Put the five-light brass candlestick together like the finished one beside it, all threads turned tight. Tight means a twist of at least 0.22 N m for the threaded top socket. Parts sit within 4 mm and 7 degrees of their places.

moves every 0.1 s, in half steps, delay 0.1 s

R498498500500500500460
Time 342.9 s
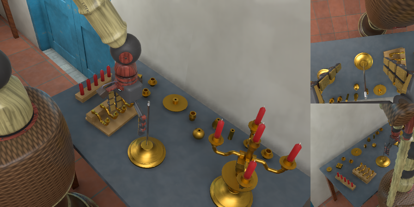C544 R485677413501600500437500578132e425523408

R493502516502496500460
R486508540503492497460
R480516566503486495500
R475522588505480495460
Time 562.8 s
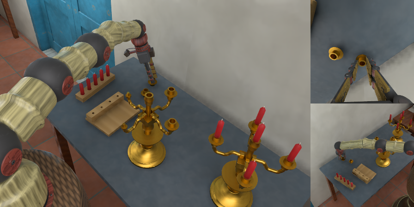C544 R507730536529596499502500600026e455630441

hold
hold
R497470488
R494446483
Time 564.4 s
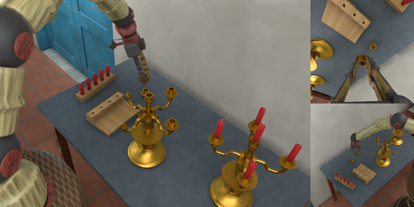C544 R495692495529596501502499600026e449563418

R478436419
R480436419
R480436419
R480436419
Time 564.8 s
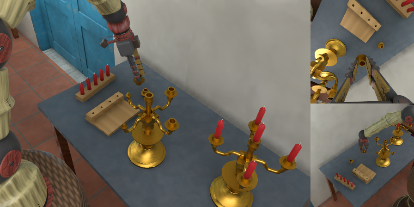C544 R490679478530596501502499600026e444547403

R478436419
R478436419
R480438420
R481444424
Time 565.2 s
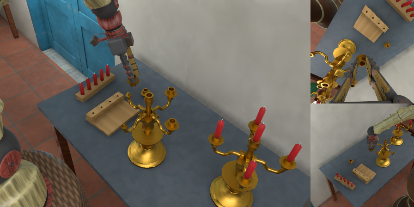C544 R485665458530596501502499600026e437531382

R485466444
R492494465
R496508484
R499506494
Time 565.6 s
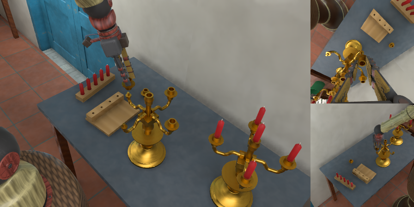C544 R482662450529596500502500600026e435528375

R499500494
hold
hold
hold
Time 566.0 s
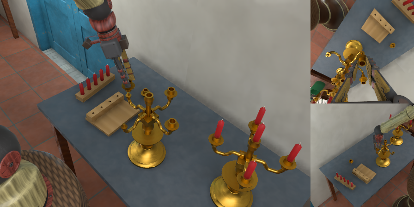C544 R482662449529596499502500600026e435528375

hold
hold
hold
hold
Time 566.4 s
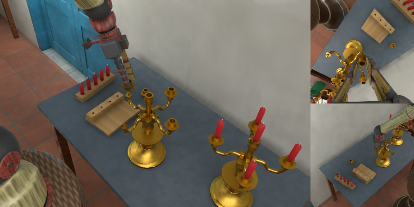C544 R482662449529596499502500600026e435528375

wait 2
R500500498
R500504498
R498506498500500498500
R498506498
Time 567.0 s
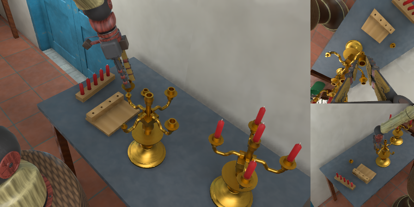C544 R482664449529596499502500600026e435528376

R497508497502500498500
R499508496
R501508496
R501508496
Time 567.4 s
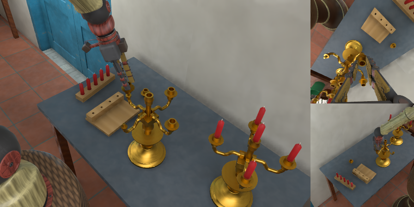C544 R482666450531595500502500600026e435529377

R500508498
R500506498
R499506496
R499508496
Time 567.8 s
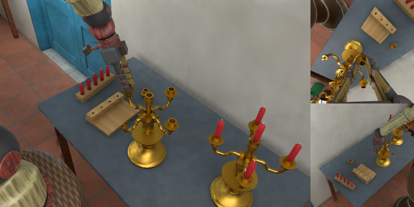C544 R482669450531595499502500600026e436530378

hold
hold
R499500496500500500518
hold
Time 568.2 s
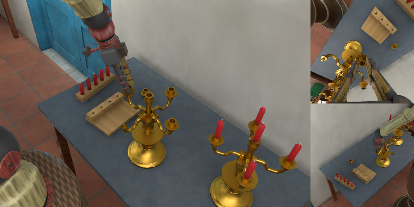C544 R482670450531595500502500600026e436531378

R501498496
hold
hold
hold
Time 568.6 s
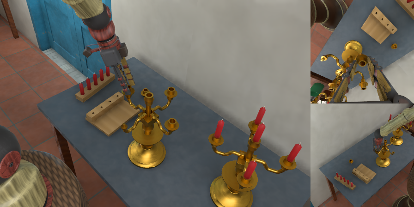C544 R482670449531595499502500600044e436531379

hold
hold
R502480510
R506466525500500500503
R512472555
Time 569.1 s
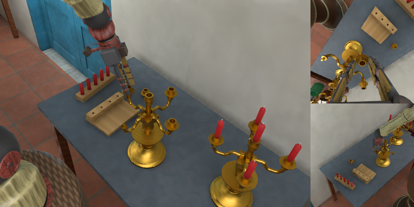C544 R483667451531595500502500600044e436530379

R515492577500500502500
R520516590
R519536586
R517552574
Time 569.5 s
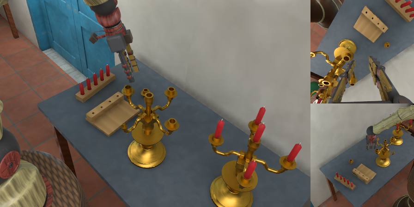C544 R486668468530596499502500600047e440538393

R514564562
R514572554502498500500
R514576552
R514578552
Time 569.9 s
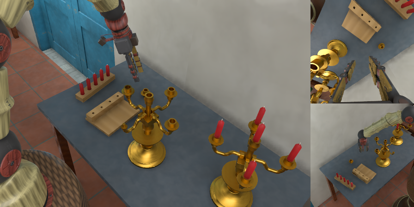C544 R490683483529596498502501600047e445552408

R514578554
R515574558
R514570562
R515568566
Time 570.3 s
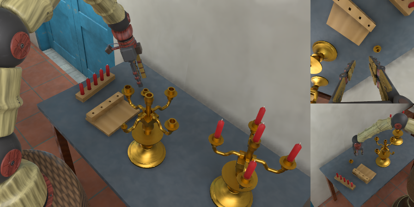C544 R493701496529596498502501600047e448569421

R517564568
R516562562
R514556554
R509544533
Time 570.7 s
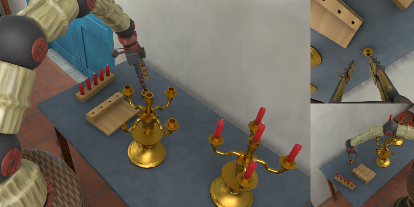C544 R497715511529596498502501600047e451588431

R503530514
R500516502
R500506500
R500502498
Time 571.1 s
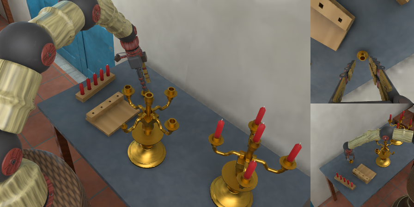C544 R498722515530596499502501600047e452593433

hold
R502498498
hold
hold
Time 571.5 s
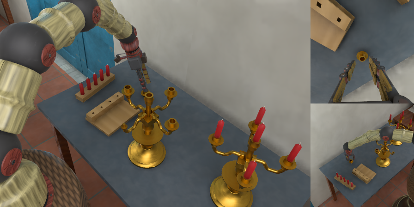C544 R498723515530595499502500600047e452594433

hold
hold
R499510496
R499524496
R499530496
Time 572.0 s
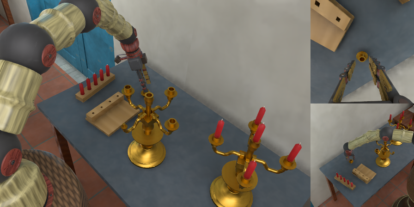C544 R498726515530596499502500600047e452596434

R500522498500500502460
R500510498500500502460
R499502496500500500460
hold
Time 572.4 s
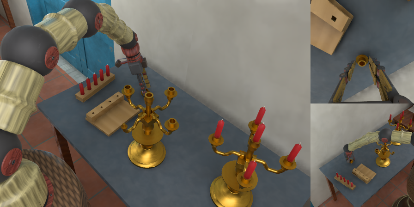C544 R498730515529596499502500600045e452599435

R499494496502500500460
R499496496502500500466
hold
R500496498
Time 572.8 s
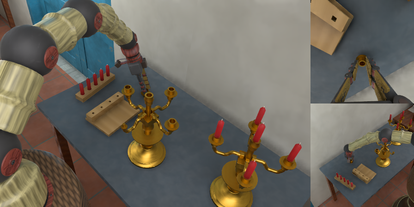C544 R498730515529596500502500600026e452599434

hold
hold
hold
R498470492
R498444484
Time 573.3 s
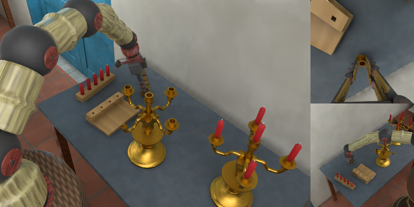C544 R498729515529596500502500600026e452599435

R496424464
R495422440
R493422426
R492424420
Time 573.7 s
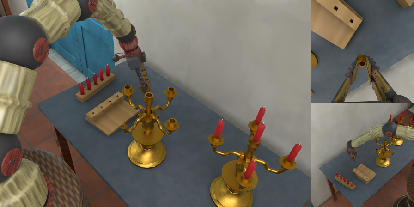C544 R497712504529596501501499600026e451578426

R490426420
R491424422
R491420426
R492416430
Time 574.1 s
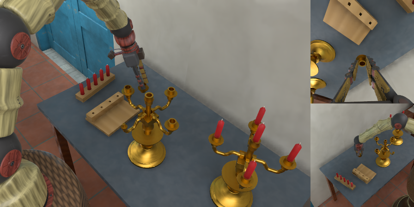C544 R494697487529596501501499600026e448559413

R493412434
R494410436
R493408440
R492406444
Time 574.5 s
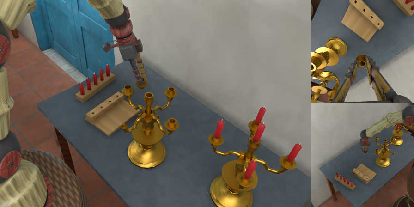C544 R493678474529596501501499600026e444543398

R491406443
R491408441
R491416432
R489424425
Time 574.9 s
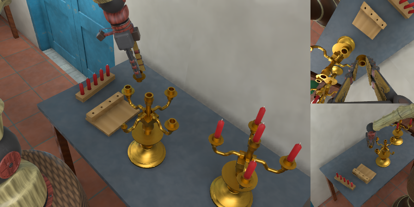C544 R491659461529596501501499600026e439531381

R484442411
R482458404
R481480398
R481498398
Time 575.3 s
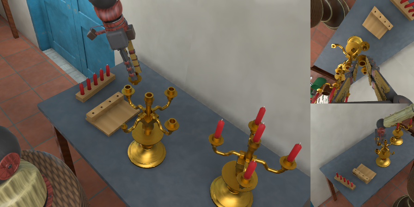C544 R488651443530596501501499600026e434524367

R479514396
R479522398
R480526404
R483528414
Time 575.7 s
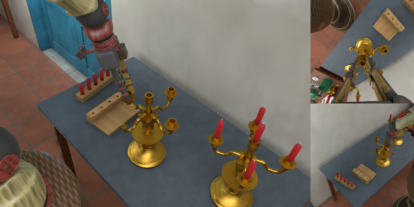C544 R483655422529596500501499600026e428521351

R489526441
R495526470
R498518490
R499510496
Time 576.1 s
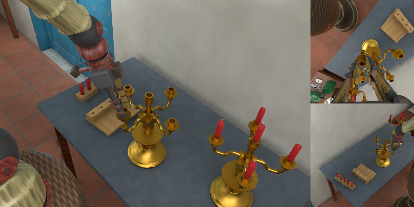C544 R481662411529596500502500600026e426522346

R499502494
hold
hold
hold
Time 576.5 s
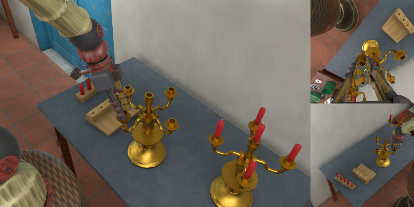C544 R481662411529596500502500600026e426522346

hold
hold
hold
hold
hold
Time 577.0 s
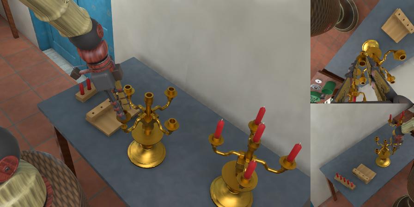C544 R481662411529596500502500600026e426522346

hold
R499500496
R498504498500500498500
R498506498
R498508498500500498500
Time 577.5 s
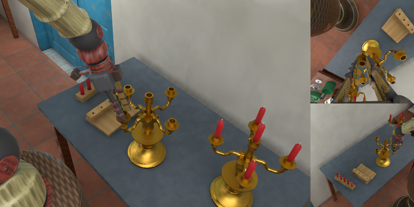C544 R481663411530595499502500600026e427522347

R499508496502500498500
R499508496
R499508496
R501508496
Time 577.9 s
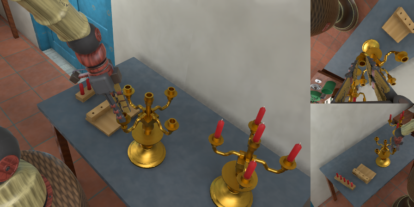C544 R480666411531595500502500600026e427523348

R501508496
R499508496
R500506498
R500506498
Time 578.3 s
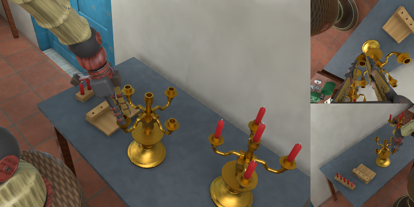C544 R481668411531595500502500600026e428524350

R499504496
hold
R499496496
hold
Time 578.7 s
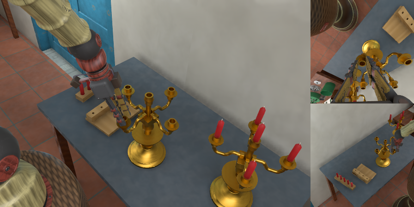C544 R480669411531595500502499600026e428524350

hold
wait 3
R500498498500500500518
hold
hold
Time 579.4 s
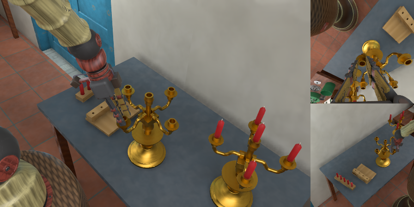C544 R480669411531595500502500600026e428524350

hold
hold
hold
hold
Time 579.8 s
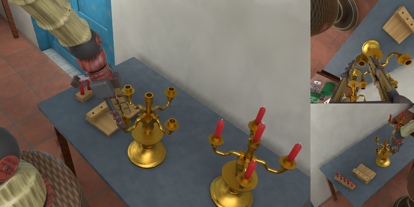C544 R480669411531595500502500600044e428524350

R499496496
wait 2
R492482508500498500500
R481470525500496500490
R464482551500494500500
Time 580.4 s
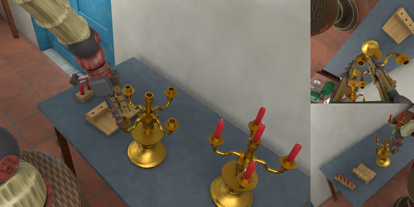C544 R478666414531595500500500600044e427523349

R450504571500494500500
R445518582500492502500
R443522585500490502500
R445524582500490502500
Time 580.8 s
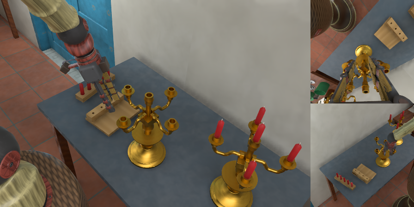C544 R469669429531595501495501600044e428525358

R444526580502490502500
R447530582502490502500
R449536581502490502500
R451540583503492503500
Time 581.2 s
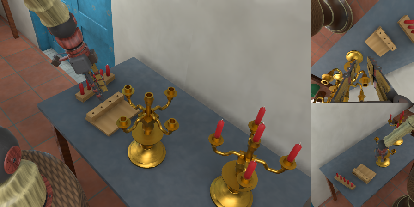C544 R455676450531595502488501599034e426533378

R453542582503492503500
R455542582502490502500
R455542582504490501500
R453540582504490501500
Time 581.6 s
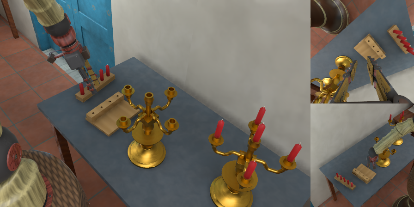C544 R447685466530595504482501598034e423540390

R453540582502490502500
R453538584502492500500
R453536584502492500500
R451534585502490502500
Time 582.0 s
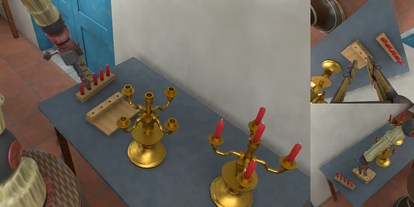C544 R435695487530595506475501597034e417554409

R451532583502490502500
R455534580504490501500
R461536570504492501500
R473534545
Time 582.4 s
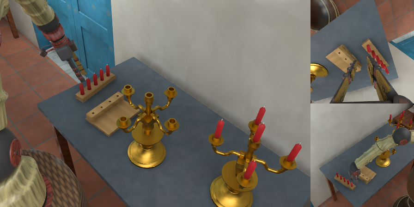C544 R425703505529595509469501595034e412567420

R488528521502498500500
R497516507
R500508500502498502500
R500502498
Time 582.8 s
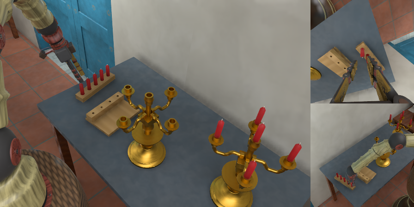C544 R423708508530595509468500595034e411571423

hold
R500498498
hold
hold
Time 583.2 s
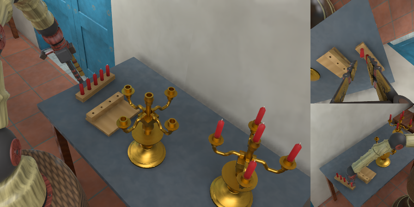C544 R423709508529595510468500595034e411572423

hold
R500514498
R500532498
R500544498
R498540500
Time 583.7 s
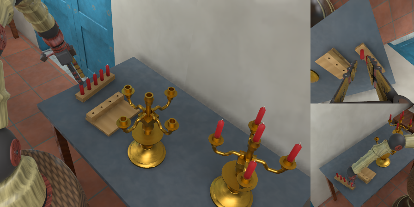C544 R423714509529595510468500595034e411576426

R499540496
R499538496
R501534496
R501528496500500500466
